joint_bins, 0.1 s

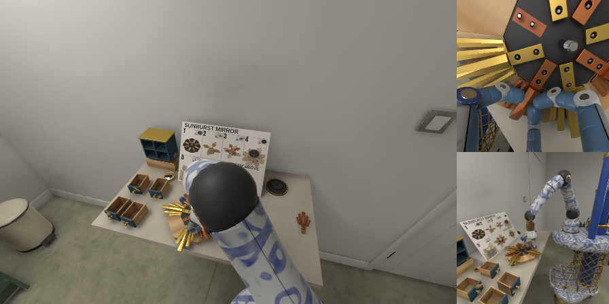R joints -55 34 -23 110 19 40 79, 408 264 24, 0 0 -100, 54 -84 1, 9, tips 0 -20 132, 7 6 131, -6 6 130. Torso joints 501. Base. Camera 26 155 717, 78 4 -63, 5 -100 0

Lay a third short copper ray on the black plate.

128 128 128 128 128 128 128 17 128 126 128 129 129 127 127 129 127 128 128 128 128
